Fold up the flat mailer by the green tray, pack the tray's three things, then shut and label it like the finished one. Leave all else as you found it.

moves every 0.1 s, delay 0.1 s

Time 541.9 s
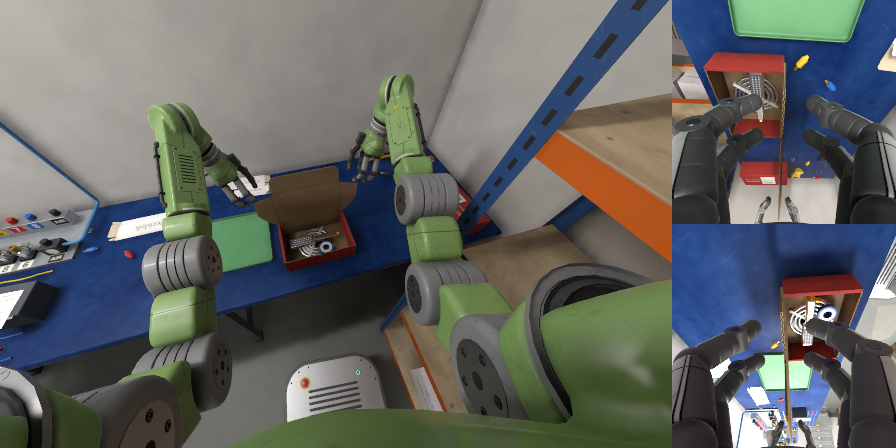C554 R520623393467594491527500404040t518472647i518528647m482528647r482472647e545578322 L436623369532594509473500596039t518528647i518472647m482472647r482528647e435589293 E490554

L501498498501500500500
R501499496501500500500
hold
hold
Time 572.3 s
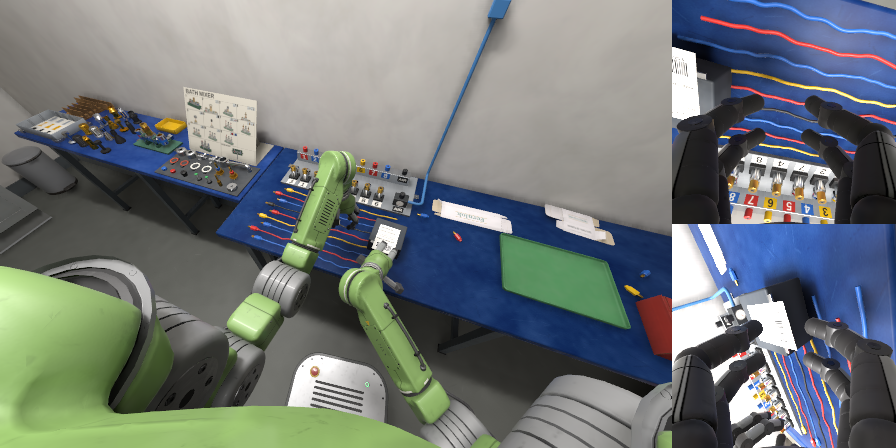C554 R538661334537560571463579452037t518474646i518527647m482527647r482473647e558637225 L507652364507599509401505516036t518526646i518474647m482474647r482526647e474616292 E511554

R502527503506487489500
R501510500
hold
hold
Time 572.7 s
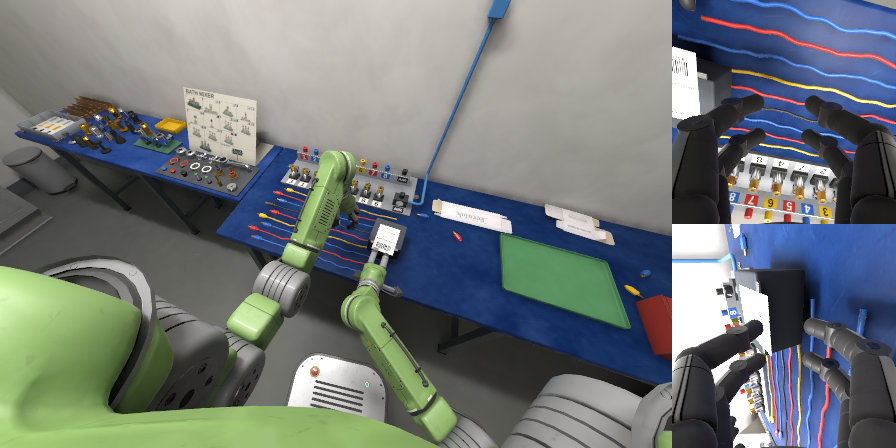C554 R538670335533550580481587454036t518474646i518526647m482526647r482474647e560638221 L507652364507599509401505516036t518526646i518474647m482474647r482526647e473616292 E511554

hold
hold
hold
R501498499
hold
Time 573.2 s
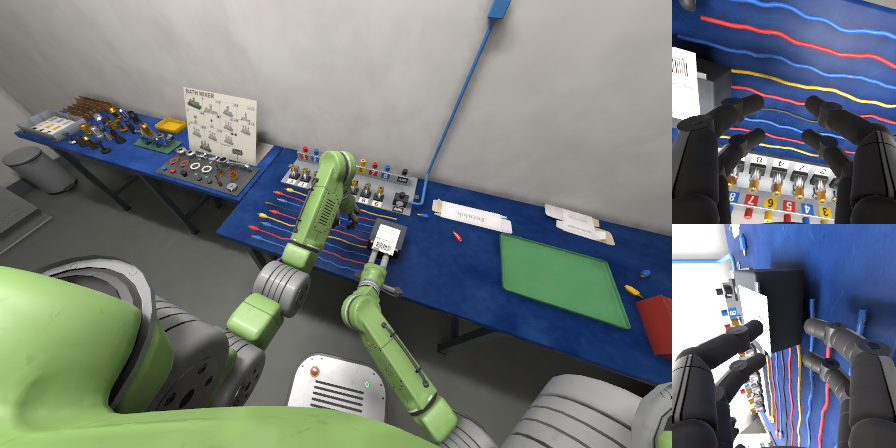C554 R538670335533550580481587454036t518474646i518526647m482526647r482474647e560638221 L507652364507599509401505516036t518526646i518474647m482474647r482526647e473616292 E511554

hold
R499500499
hold
R501500503t500505500i500495500m500495500r500505500
R504500510
R506500514i500495500m500495500r500505500
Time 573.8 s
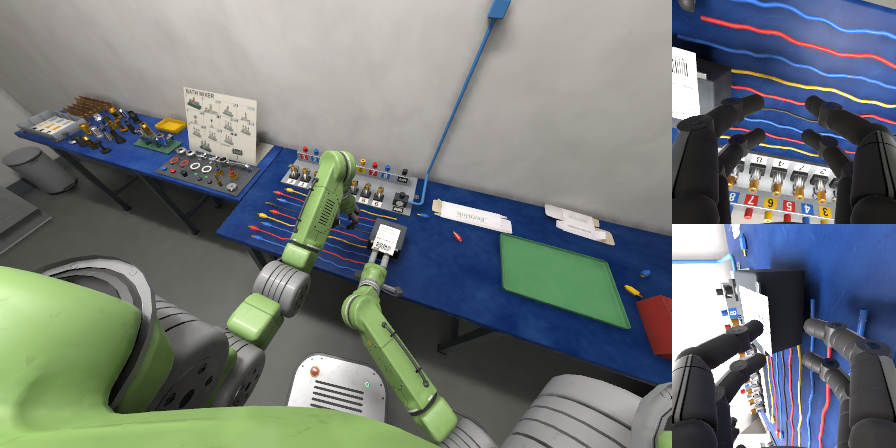C554 R538670337533550580481587454032t518477646i518524647m482524647r482475647e559638222 L507652364507599509401505516036t518526646i518474647m482474647r482526647e473616292 E511554

R506500515t500505500i500495500m500495500r500505500
R506500515i500495500m500495500r500505500
R507500515t500504500i500495500m500495500r500505500
R505499512t500504500i500495500m500495500r500505500
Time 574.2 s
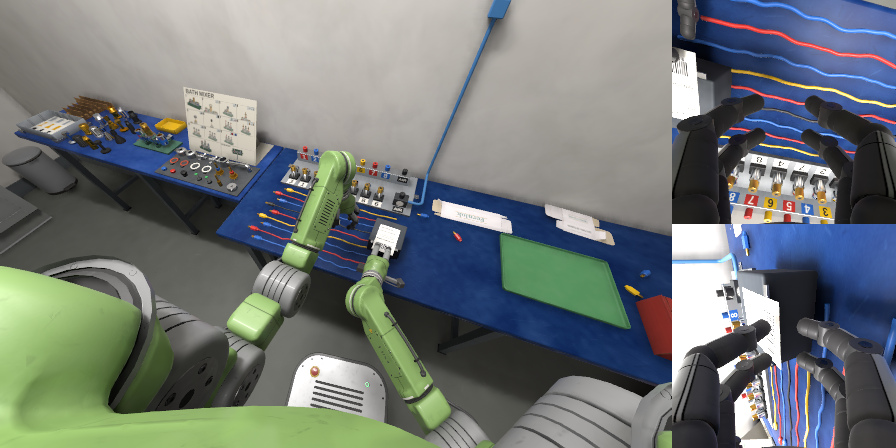C554 R541670343533550580481586453022t518482646i518519647m482519647r482481647e557639225 L507652364507599509401505516036t518526646i518474647m482474647r482526647e473616291 E511554

R502499505t500504500i500495500m500495500r500505500
Rt500504500i500495500m500495500r500505500
Rt500504500i500495500m500495500r500506500
Rt500504500i500495500m500495500r500506500
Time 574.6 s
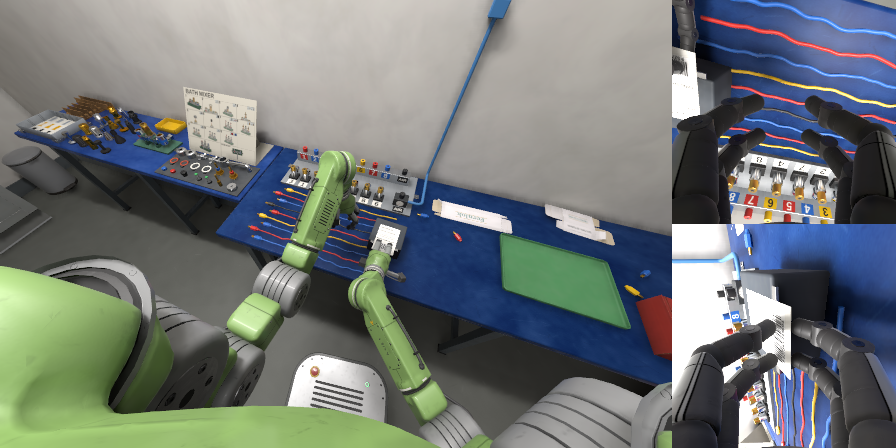C554 R542670346533550580481586453010t518487646i518513647m482513647r482487647e556639227 L507652364507599509401505516036t518526646i518474647m482474647r482526647e473616291 E511554

Rt500504500i500495500m500495500r500506500
Rt500504500i500495500m500494500r500506500
Rt500504501i500495500m500495500r500501500
Rt500502500i500499499m500499499
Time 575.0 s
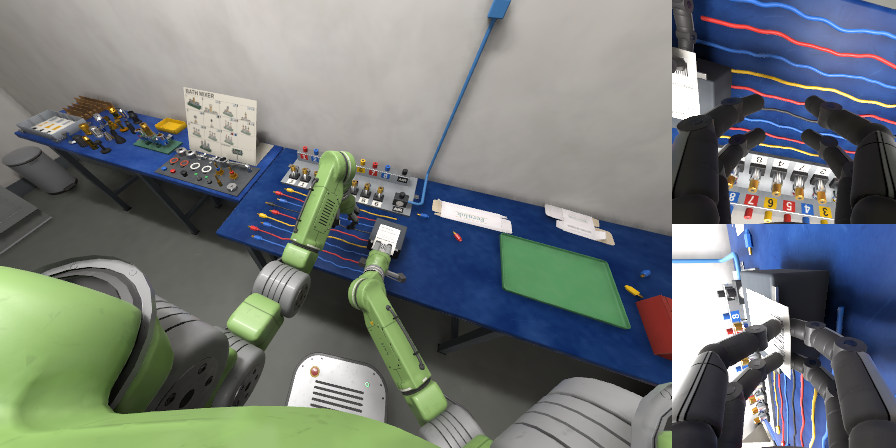C554 R542670346533550580481586454002t518491646i518509647m482509647r482492647e556639227 L507652364507599509401505516036t518526646i518474647m482474647r482526647e473616291 E511554

Rt500503498i500494497m500494497r500508496
Rt500506496i500489495m500489495r500514494
Rt500508495i500486493m500486493r500516492
Rt500508496i500487494r500515493
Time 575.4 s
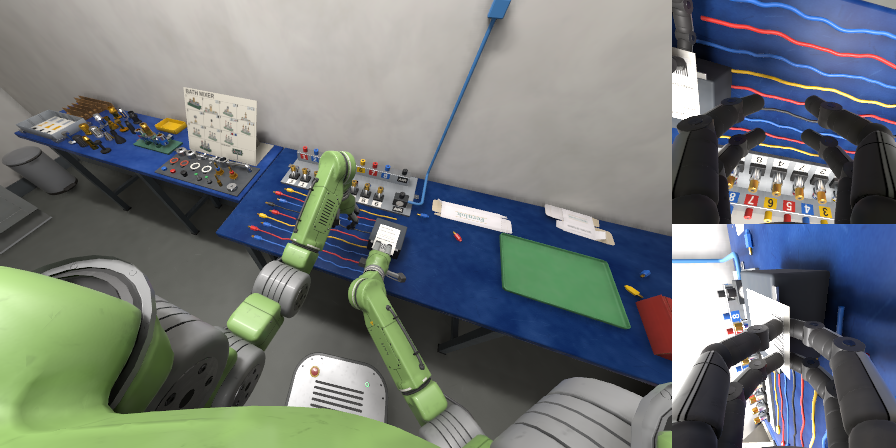C554 R542670346533550580481587454000t518492646i518507646m482507647r482492647e556639227 L507652364507599509401505516036t518526646i518474647m482474647r482526647e473616292 E511554

R499499498m500488494r500515493
R499495497
R498490495i500489495
R497485492
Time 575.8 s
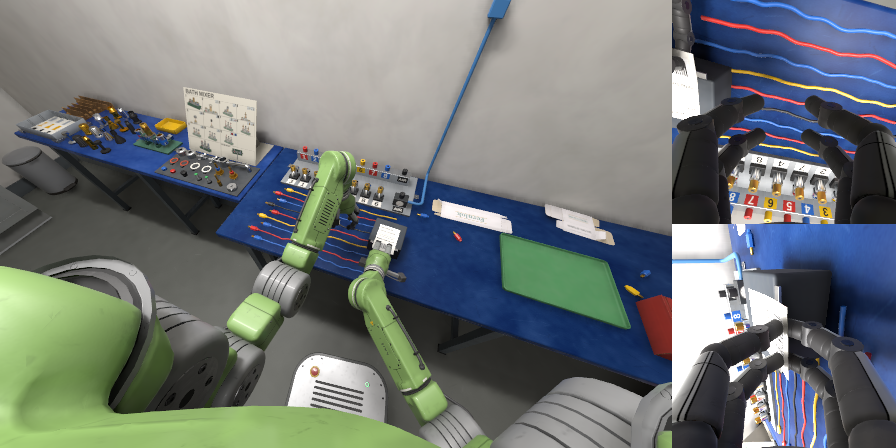C554 R542669346533550580481587454000t518493646i518505646m482505646r482493647e555639226 L507652364507599509401505516036t518526646i518474647m482474647r482526647e473616291 E511554

R496481491
R497480493
R497479494
R497477492
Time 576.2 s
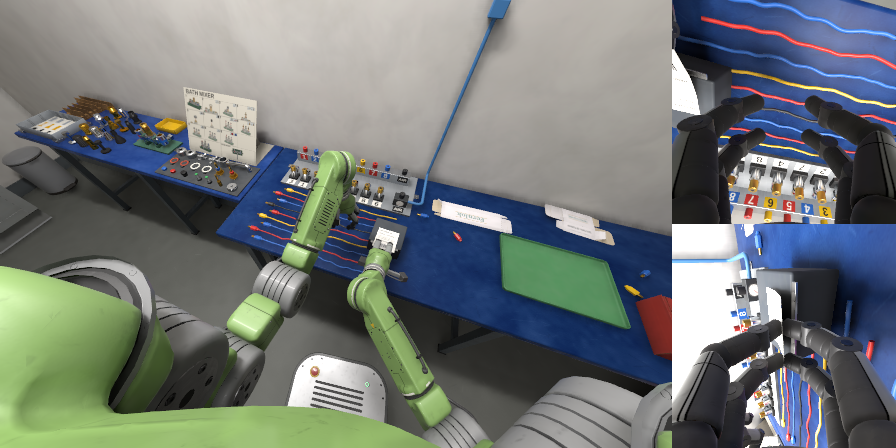C554 R541661343533550580481586454000t518493646i518505646m482505646r482494646e557637225 L507652364507599509401505516036t518526646i518474647m482474647r482526647e473616292 E511554

R497474491
R496473491
R495472490
R496472490
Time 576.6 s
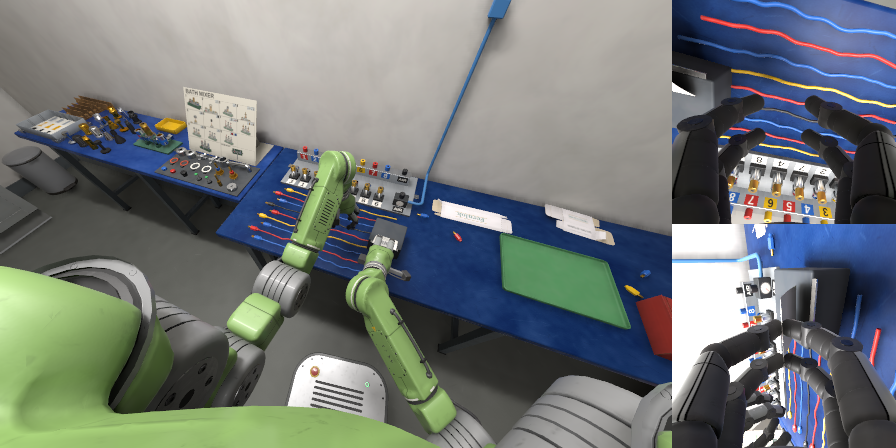C554 R539650339533550580481586454000t518493646i518505646m482505646r482494646e557635225 L507652364507599509401505516036t518526646i518474647m482474647r482526647e473616291 E511554

R497479492
hold
R499498499
hold
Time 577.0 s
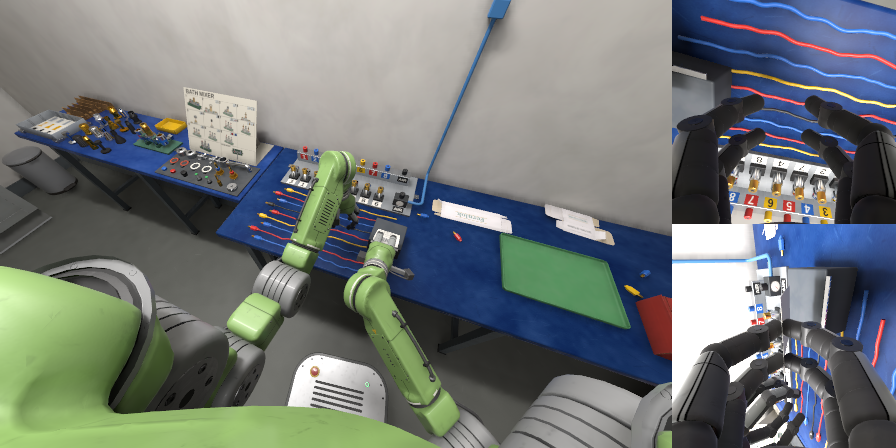C554 R539643337533550580481586453000t518493646i518505646m482505646r482494646e558634225 L507652364507599509401505516036t518526646i518474647m482474647r482526647e473616292 E511554

hold
hold
Rm500490496
B500497500
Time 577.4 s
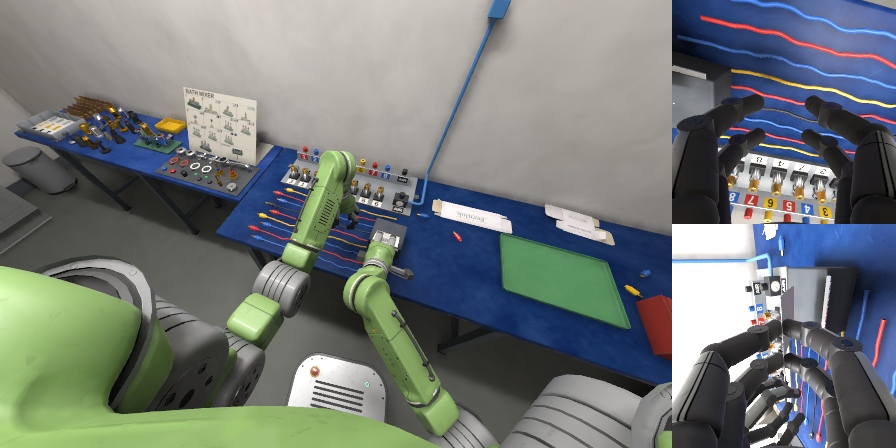C554 R538643337533550580481586454000t518493646i518505646m482505646r482494646e558634225 L507652364507599509401505516036t518526646i518474647m482474647r482526647e473616291 E511554

B500493499
B500488498
B500484497
B500479497
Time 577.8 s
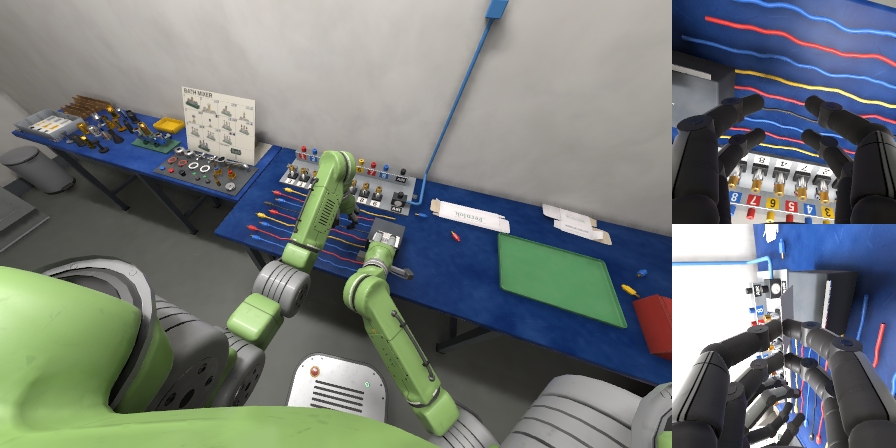C554 R539643337533550580481587453000t518493646i518505646m482506646r482494646e559634225 L507652364507599509401505516036t518526646i518474647m482474647r482526647e474616291 E511554

B500474496
B500470496
B500466495
B500462494
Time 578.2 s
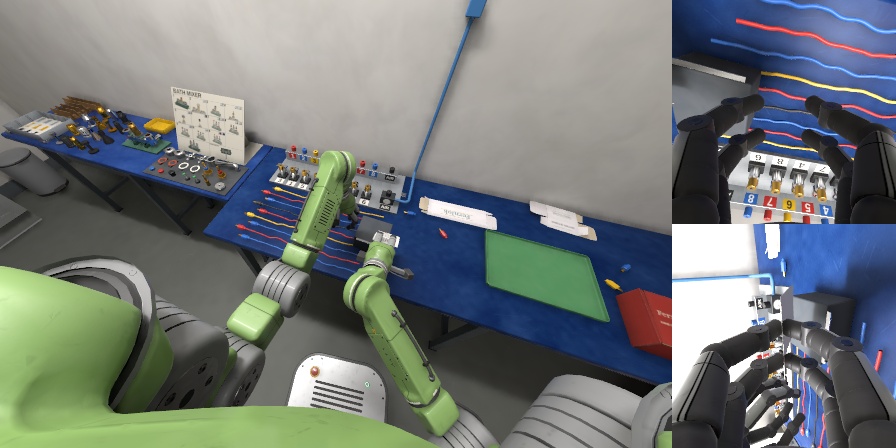C554 R539643337533550580481586454000t518493646i518505646m482506646r482494646e558634225 L507652364507599509401505516036t518526646i518474647m482474647r482526647e474616291 E511554

B500457494
B500454493
B500450493
B500447492
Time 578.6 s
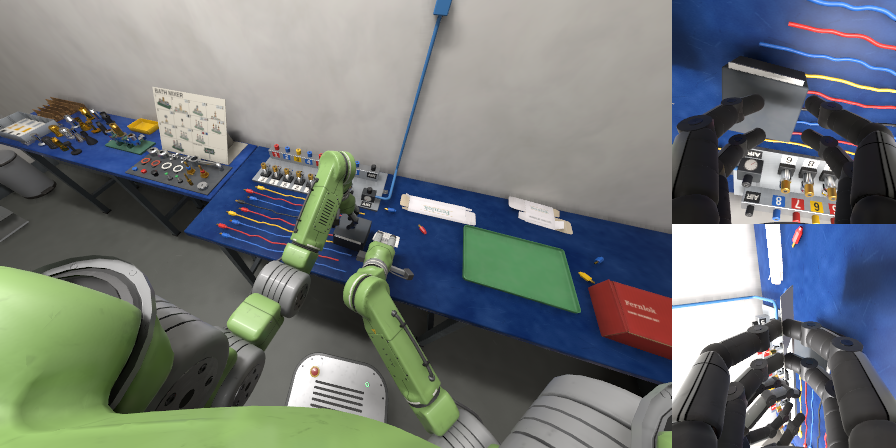C554 R539643337533550580481586454000t518493646i518505646m482506646r482494646e558634225 L507652364507599509401505516036t518526646i518474647m482474647r482526647e474616291 E511554

B500444492
B500442491
B500440491
B500437490
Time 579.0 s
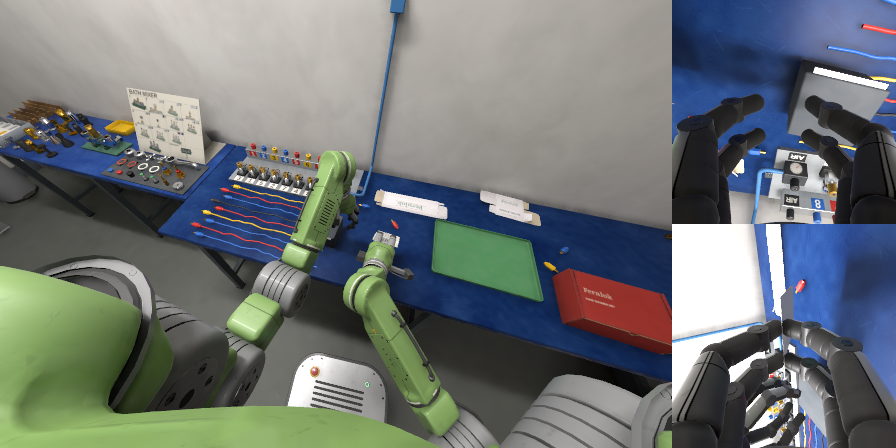C554 R538643337533550580481586454000t518493646i518505646m482506646r482494646e558634225 L507652364507599509401505516036t518526646i518474647m482474647r482526647e474616291 E511554

B500435490
B500433490
Rt500508496i500491496 B500433490
B500432490
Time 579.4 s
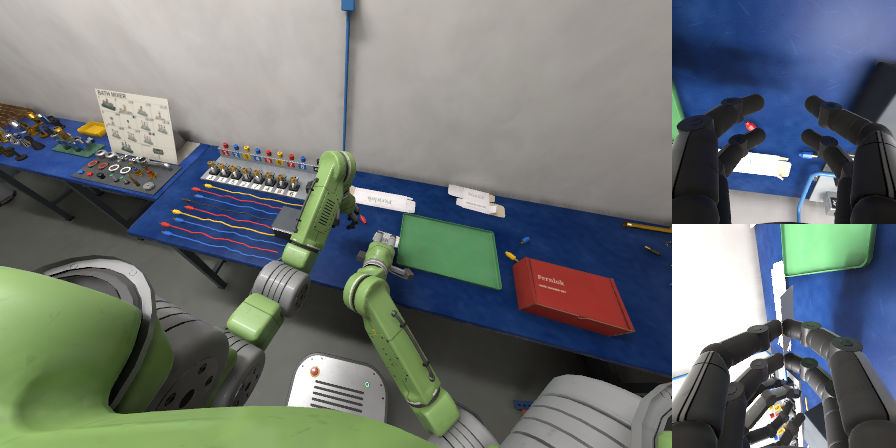C554 R538643337533550580481586454000t518493646i518505646m482506646r482494646e561634224 L507652364507599509401505516036t518526646i518474647m482474647r482526647e477616291 E511554

B500431490
B500431490
B500431490
B500432490
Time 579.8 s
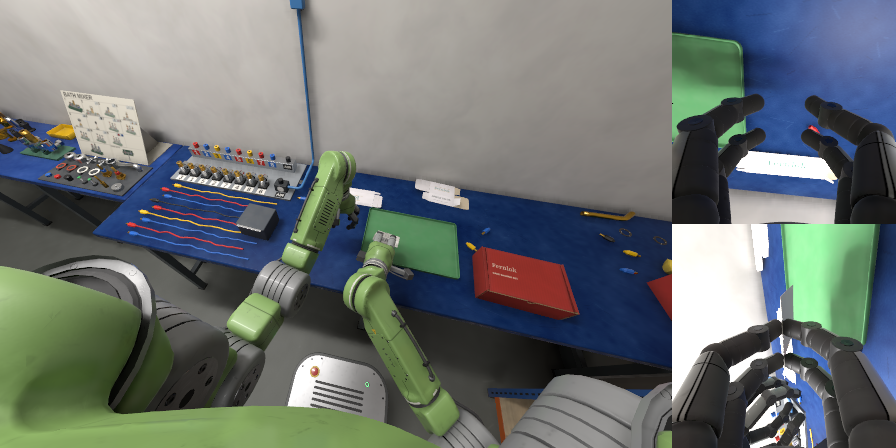C554 R538643337533550580481586454000t518493645i518505646m482506646r482494646e561634224 L507652364507599509401505516036t518526646i518474647m482474647r482526647e477616291 E511554

B500433490
B500434490
B500435490
B500436490
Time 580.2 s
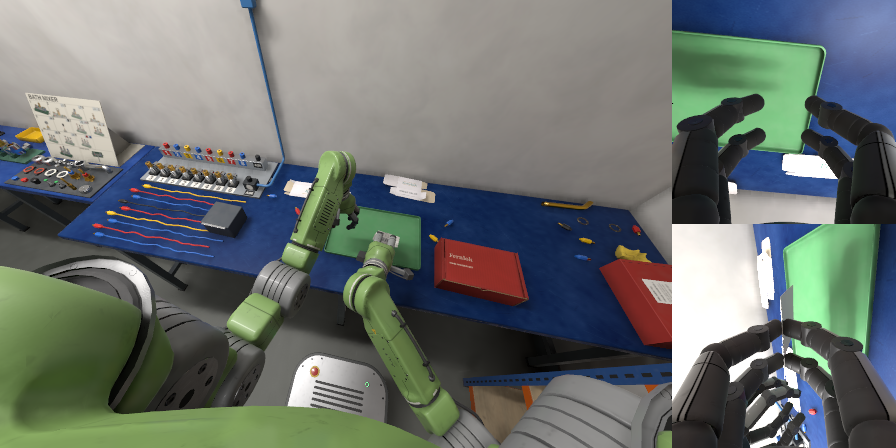C554 R538643337533550580481586454000t518493645i518505646m482506646r482494646e561634224 L507652364507599509401505516036t518526646i518474647m482474647r482526647e477616291 E511554

B500439491
B500441492
B500445492
B499447492
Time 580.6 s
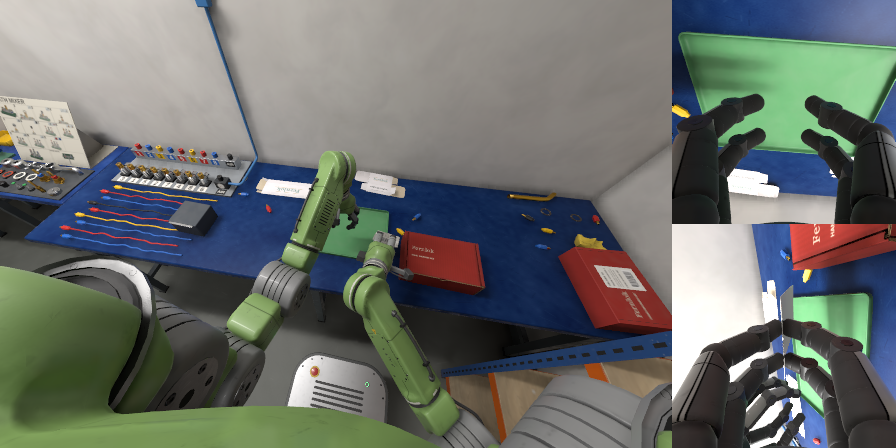C554 R538643337533550580481586454000t518493645i518505646m482506646r482494646e557634225 L507652364506599509401505516036t518526646i518474647m482474647r482526647e473616292 E511554

B500450492
R499499499 B500454493
B500458494
B500461494
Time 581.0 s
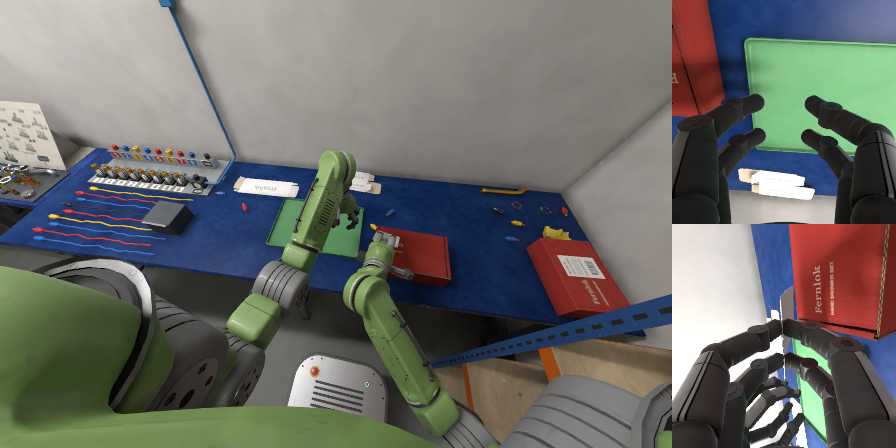C554 R538643337533550580481586454000t518493645i518505646m482506646r482494646e559634225 L507652364506599509401505516036t518526646i518474647m482474647r482526647e475616291 E511554

B500465495
B500470496
B500475496
B500479496
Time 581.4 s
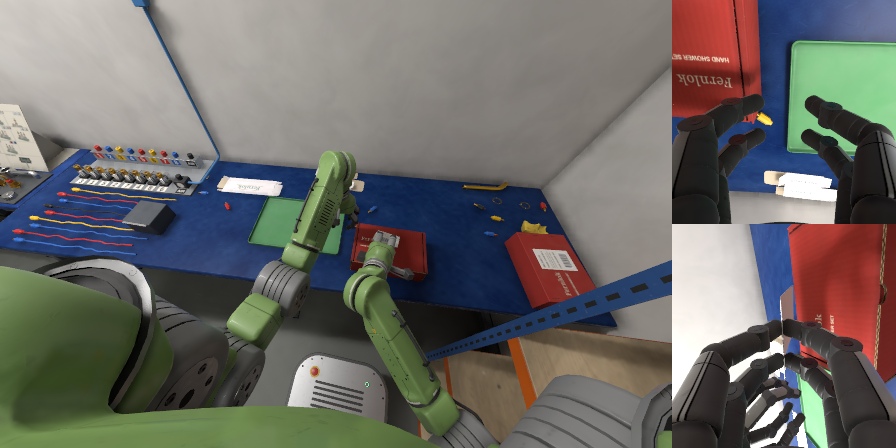C554 R538643337533550580481586454000t518493645i518505646m482506646r482494646e557634225 L507652364506599509401505516036t518526646i518474647m482474647r482526647e473616292 E511554

B500483498
B500488499
B500493499
hold
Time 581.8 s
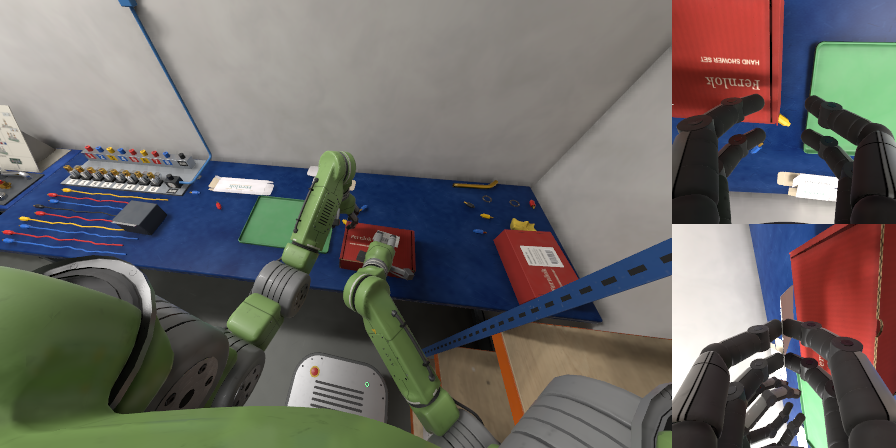C554 R538643337533550580481586454000t518493645i518505646m482506646r482494646e557634225 L507652364506599509401505516036t518526646i518474647m482474647r482526647e473616292 E511554

hold
R499499501500499500500 L499499499499500500500i500501500r500499500
R504499509500492500500 L504498495494501502500i500502500m500501500r500498500
R509500516500486500500 L510496491488501505500t500493498i500512497m500512497r500488497
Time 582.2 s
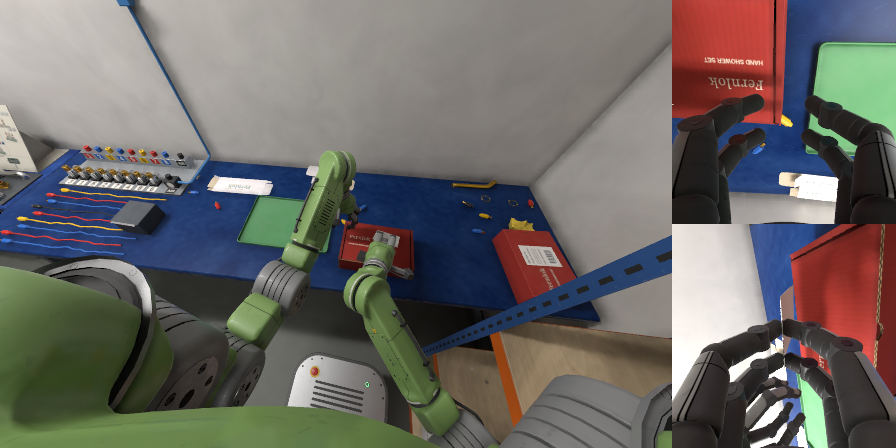C554 R539643337533550580481586453000t518493645i518505646m482506646r482494646e558634225 L507652364506599509401505516036t518526646i518474647m482474647r482526647e474616292 E511554

R510511516500486500500 L513496489485501506500t500499500i500502500m500502500r500498500
R508521512501489500500e499503494 L512495490486502506500t500495499i500508498m500507498r500492498e513467517
R504516506501493500500 L506497493491501504500t500488497i500517494m500517494r500483494
R501506501 Lt500500501i500497501m500497501r500503501
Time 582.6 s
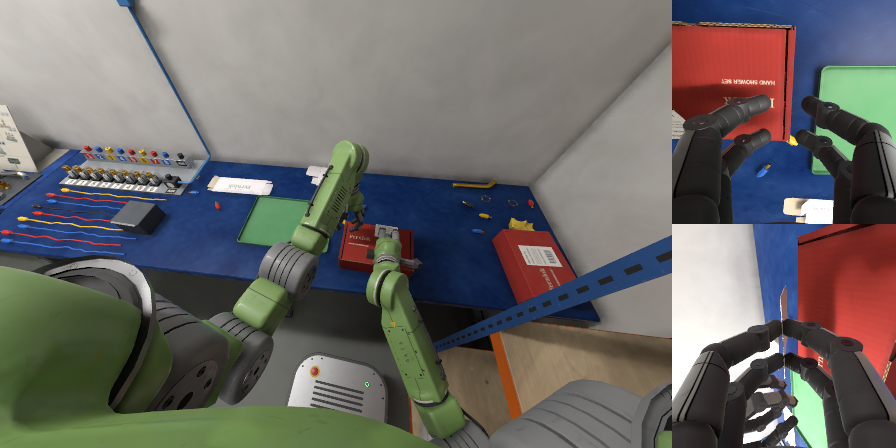C554 R542649344517550585491586450000t518493645i518505646m482506646r482494646e557636220 L512651359497599487402500518024t518522645i518482645m482481645r482518645e479603299 E511554

hold
hold
hold
hold
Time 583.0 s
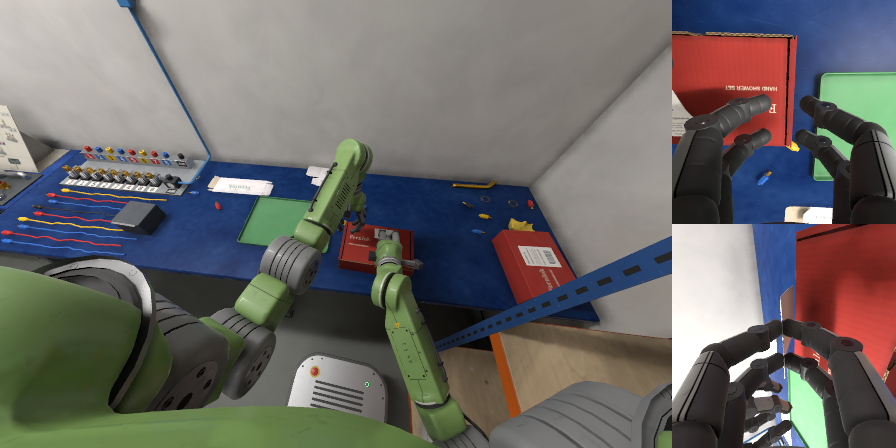C554 R542650345515550585492587451000t518493645i518505646m482506646r482494646e557636220 L512651358497599486402500518027t518522646i518479646m482479646r482521646e480603299 E511554

hold
L501499499
R499499499
hold
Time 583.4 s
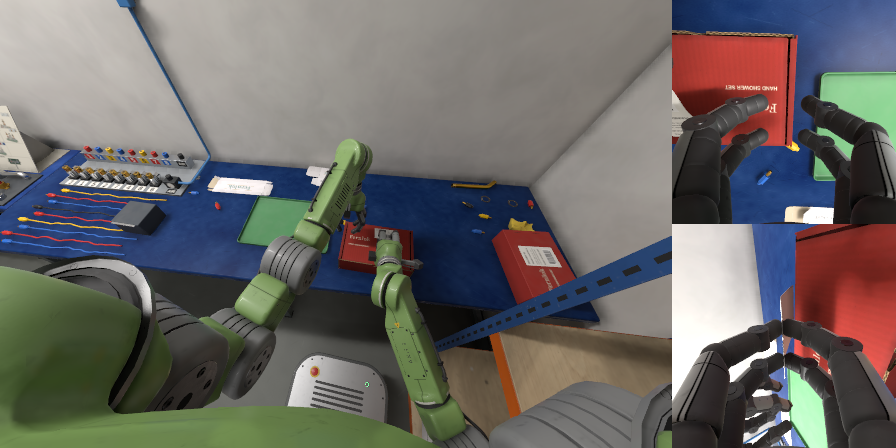C554 R542650345515550585492587451000t518493645i518505646m482506646r482494646e557636220 L512651358497599486402500518029t518523646i518478647m482477646r482522647e480603299 E511554

hold
hold
R500505499
R500511499
R501513499
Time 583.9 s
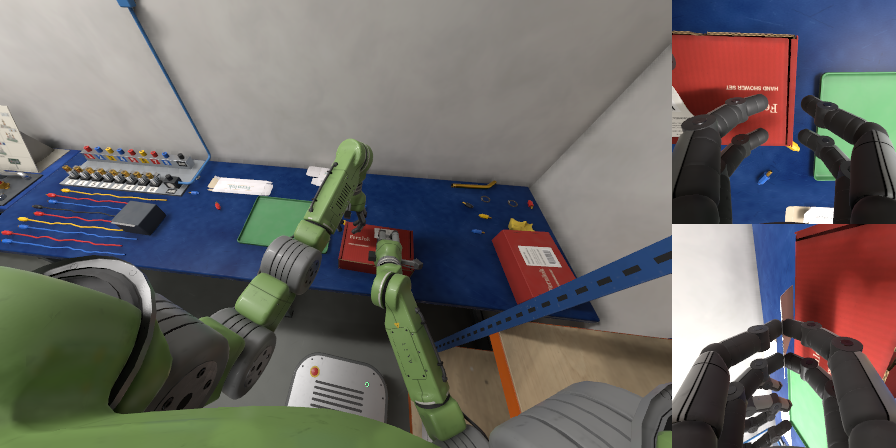C554 R542651345515550585492586451000t518493645i518505646m482506646r482494646e557636220 L512651358497599486402500518029t518523646i518478647m482477646r482522647e480603299 E511554

R501513498
R500512496499500500500
R499510495498500501500
R498510494498500501500
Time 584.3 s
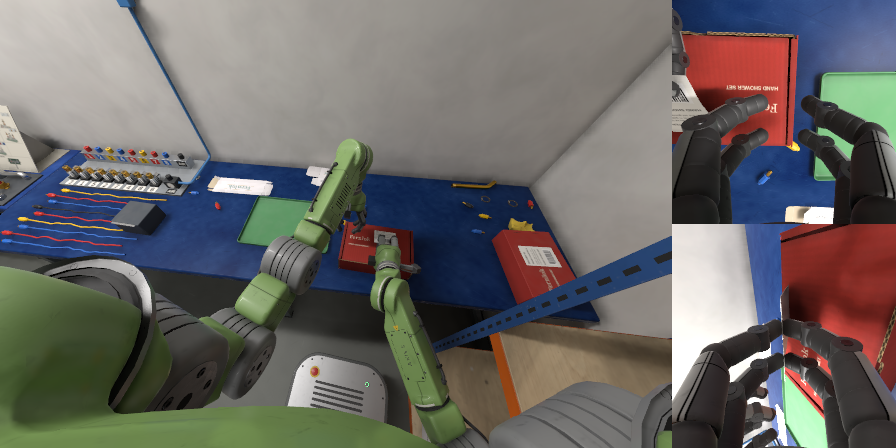C554 R542657344515551585491586450000t518493645i518505646m482506646r482494646e558637218 L512651358497599486402500518029t518523646i518478647m482477646r482522647e480603299 E511554

R498511493498500500500 L502500500
R499511494496500500500e501501498 L518504500499500500500e510495506
R499511495494500501500t500509496i500492497r500514493e498500502 L535508499498501500500e520495511
R499509496493500502500 L543510499498500500500e525496514
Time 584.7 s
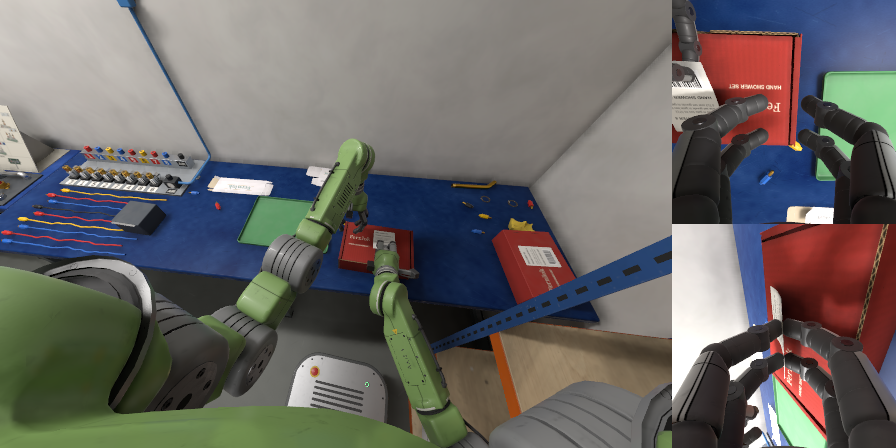C554 R542662342515554583491584446000t518493645i518505646m482506646r482494646e558637218 L515652359497599485402500518029t518523646i518478647m482477646r482522647e482602301 E511554

R500506497493500501500 L544511500498500500500
L544510499498500500500
L542511499498500500500
L533520499
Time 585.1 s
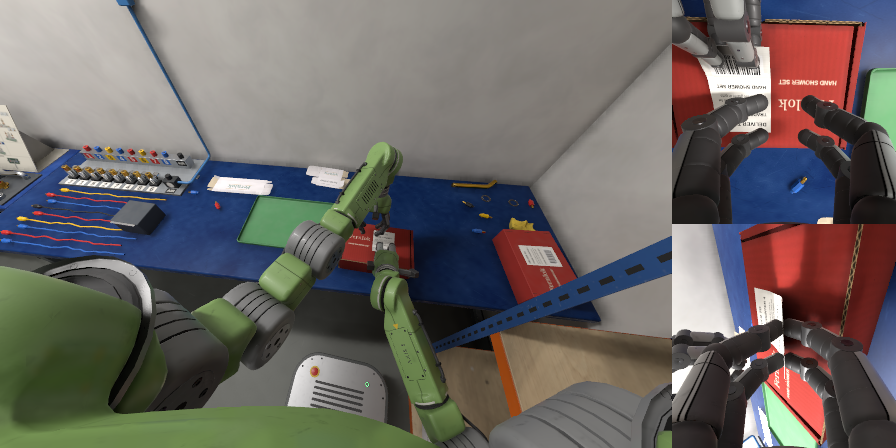C554 R541664340514562578489579439000t518494645i518505646m482506646r482494646e557636219 L534656359496598481402499518029t518523646i518478647m482477646r482522647e493599306 E511554

L524526499499500499500
L512521499
L503512500
L499508499
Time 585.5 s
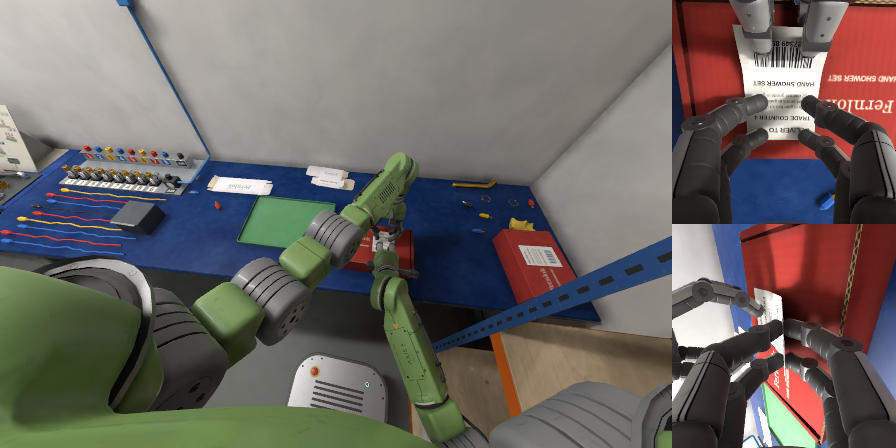C554 R541664340514562578489579439000t518494645i518505646m482506646r482494646e557636219 L545666358495598479402499518029t518523646i518477647m482477646r482522647e501598311 E511554

L498508498
Ri500490495 L498509499
Lm500499501r500500501
hold
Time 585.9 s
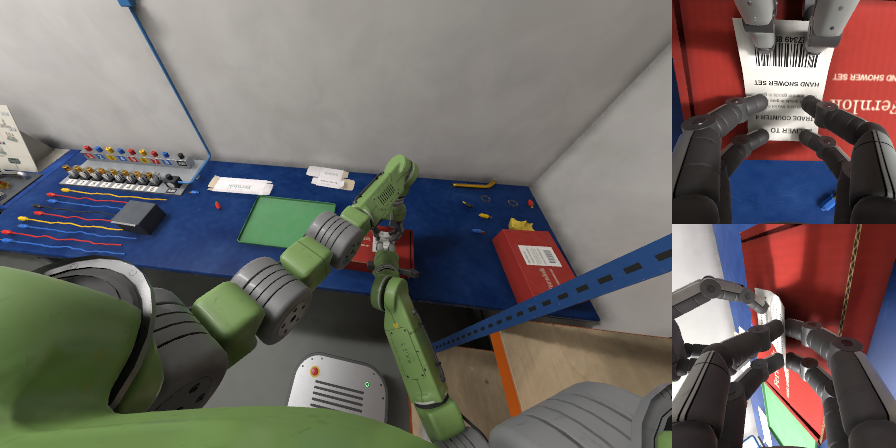C554 R542664341514561578490579440000t518494645i518506646m482506646r482494646e557637220 L546666359496598480402500518029t518523646i518477647m482478646r482523646e501598311 E511554

hold
Rt500504498i500495498m500494498r500507497 Lm500498502
Rt500500501i500499500m500499500r500501500 Lr500500502
Rt500499500i500501500m500501500r500499500
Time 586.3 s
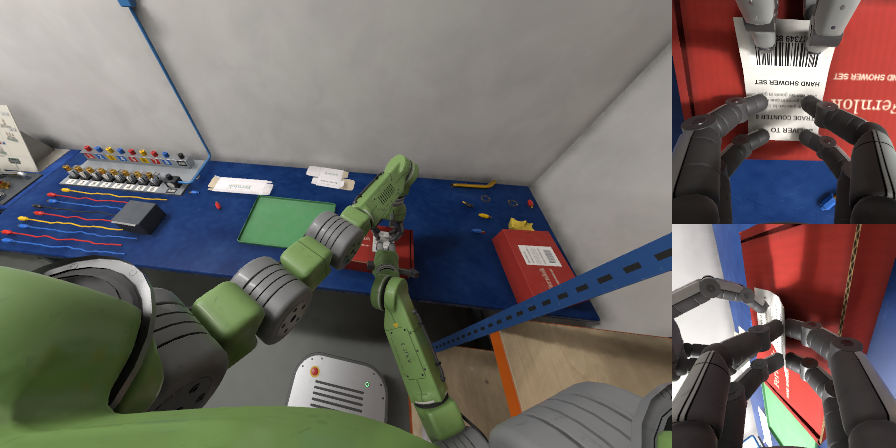C554 R542664341514561578490579440000t518493646i518506646m482506646r482493647e557637220 L546666360497598480402500518029t518523647i518477647m482478646r482523646e501598312 E511554

Rt500499500i500502500m500502500r500498500 Lm500497502
Rt500498499i500502499m500503499r500498499
Rt500497499i500503499m500503499r500497499 Lm500496502
Rt500493500i500508500m500509499r500492500
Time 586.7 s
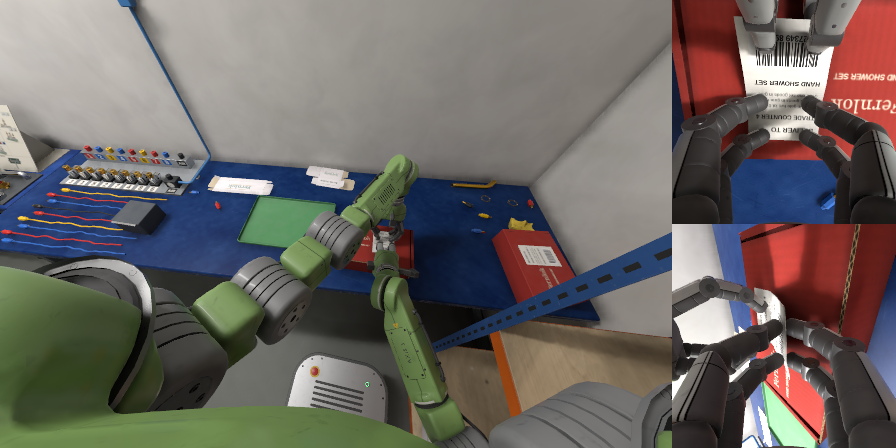C554 R542664341514561578490579440000t518492646i518508646m482508647r482492647e557637220 L546666360497598481402500518029t518523647i518477647m482478646r482523646e501598312 E511554

Rm500509500 Lr500499502
Rt500496501m500508500 Lm500495502
Rm500506499
hold
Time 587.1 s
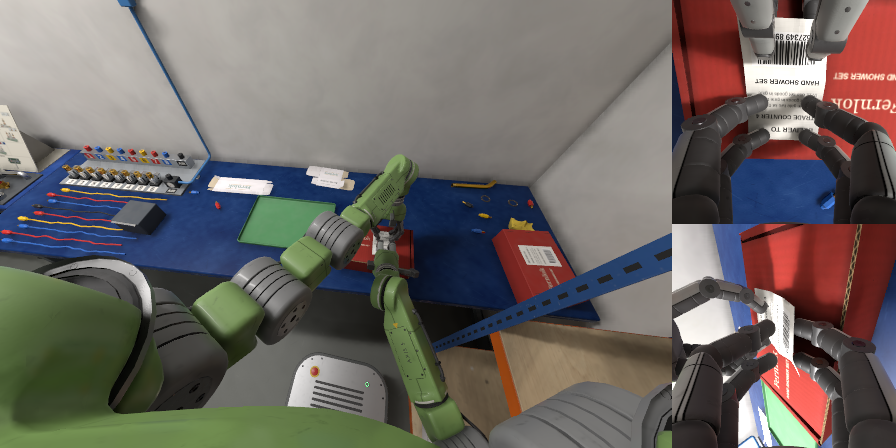C554 R542664341515561578490579440015t518485646i518515646m482517647r482484647e557637221 L546666360497598481402500518029t518523647i518477647m482478647r482523647e501598312 E511554

Rm500502499 Lm500495502
R499500497
R498499493t500499500m500499500
R497499489 Lr500500501
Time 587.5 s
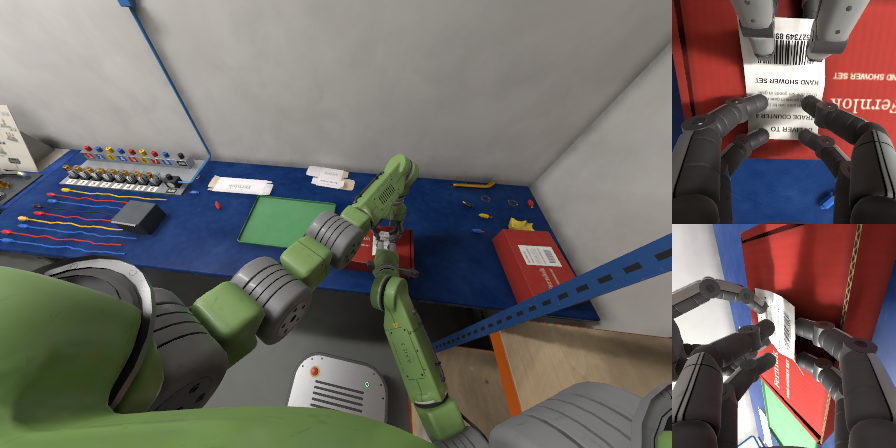C554 R542664341515561578490579440015t518485646i518516647m482519647r482484647e557637220 L546666360496598481402500518029t518523647i518477647m482478647r482523647e501598311 E511554

R497499487499499501500m500499499
R496499481500499501500m500499499 Lr500501501
R495499476503500500500 L497509496m500494501
R496500479503500499500
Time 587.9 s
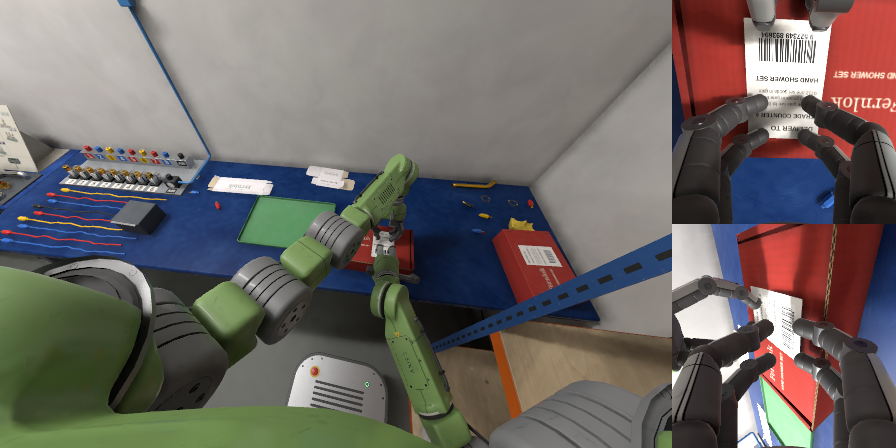C554 R540663334514561578489579440016t518484646i518516647m482517646r482484647e561635213 L546666360497598481402500518029t518523647i518477647m482477647r482522647e501598312 E511554

R498500489
Lm500495502r500502502
hold
R500500501 Lr500503502
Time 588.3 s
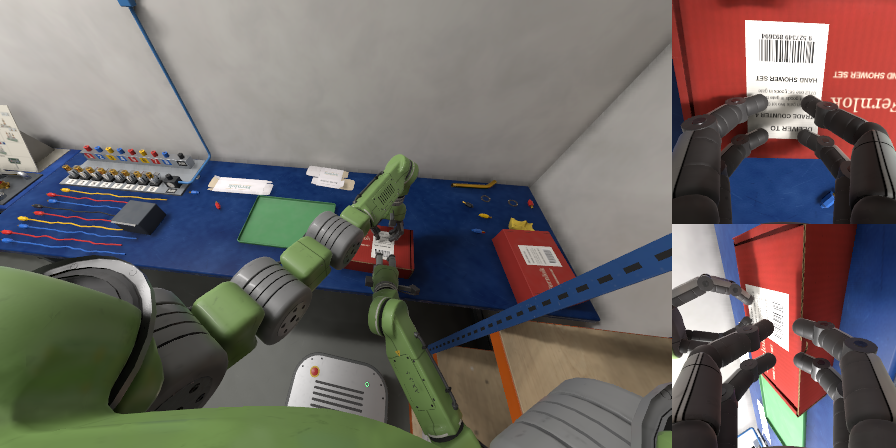C554 R540663330514559579490581442016t518484646i518516647m482517646r482484647e563634211 L546666360497598481402500518029t518523647i518477647m482477646r482522646e501598311 E511554

R506505494502500500500 L498509497501500500500
R518515482506500499500 L498508497507500499500
R524527479508500499500 L497508495510501498500r500503502
R522536488507500499500 L497507494511501498500
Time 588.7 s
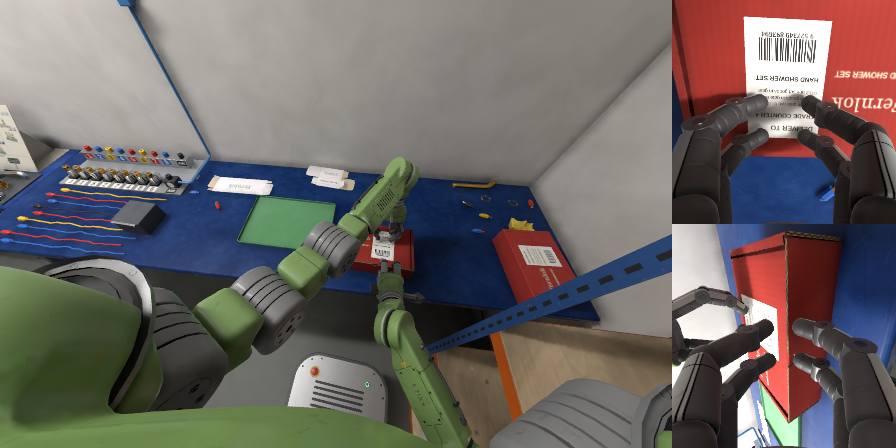C554 R546670324515553583491585448016t518484646i518516647m482517646r482484647e566633201 L546667360499600491402500518029t518523647i518477647m482477647r482522647e498606305 E511554

R515531498504500499500 L497506495507500499500r500504502
R507515504 L497505497502500500500r500504501
R502503504 L497505494500500500500
R500500502 L496505487
